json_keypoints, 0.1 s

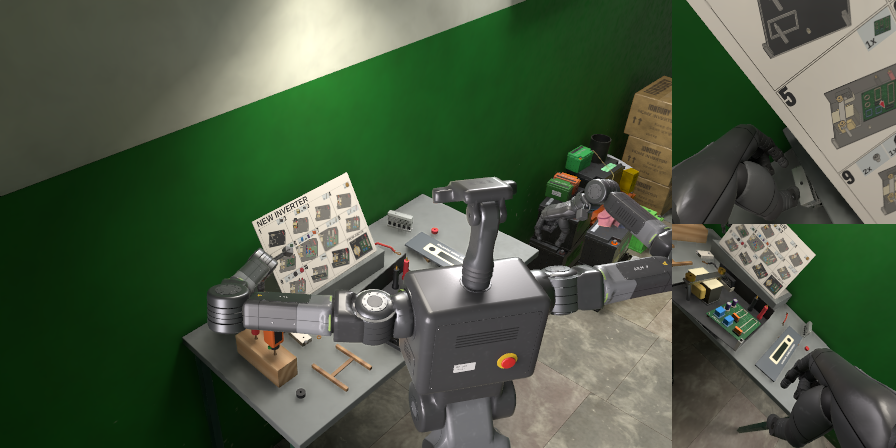R 366 -407 271, 0 0 -100, 72 70 0, 23, tips 15 21 124, 15 73 126, 7 43 74, -10 40 66, -21 40 59. L 482 464 114, 4 -8 -100, -88 -48 0, 15, tips 15 -26 124, 15 -68 125, 7 -44 74, -10 -40 66, -22 -39 59. Base. Camera -972 499 1375, 80 -16 -57, -20 -98 -1
{"right": {"points": [365.4, -407.0, 390.8, 350.3, -421.9, 270.8, 380.8, -392.3, 270.8], "thumb": [14.9, 20.8, 124.3], "index": [15.3, 73.1, 125.5], "middle": [6.5, 43.5, 74.1], "ring": [-9.6, 40.3, 66.3], "little": [-21.3, 39.5, 59.1]}, "left": {"points": [476.9, 474.3, 233.1, 466.6, 456.0, 113.7, 497.4, 472.7, 113.6], "thumb": [15.2, -25.7, 124.2], "index": [15.2, -67.9, 125.2], "middle": [6.6, -43.5, 73.8], "ring": [-9.7, -39.9, 65.7], "little": [-21.5, -39.4, 59.0]}, "base": [0.0, 0.0, 0.000]}

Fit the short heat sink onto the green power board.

{"right": {"points": [364.3, -407.1, 391.9, 349.6, -421.9, 271.8, 380.1, -392.3, 271.9], "thumb": [14.7, 21.2, 124.0], "index": [14.8, 72.7, 125.5], "middle": [6.5, 43.5, 74.2], "ring": [-9.6, 40.3, 65.9], "little": [-20.7, 39.3, 58.5]}, "left": {"points": [476.5, 473.9, 229.5, 466.8, 456.0, 110.0, 497.5, 472.7, 110.1], "thumb": [15.1, -25.8, 124.2], "index": [14.4, -67.3, 125.3], "middle": [6.6, -43.7, 73.9], "ring": [-9.8, -39.8, 65.8], "little": [-21.3, -39.4, 58.4]}, "base": [-0.1, 0.0, 0.000]}
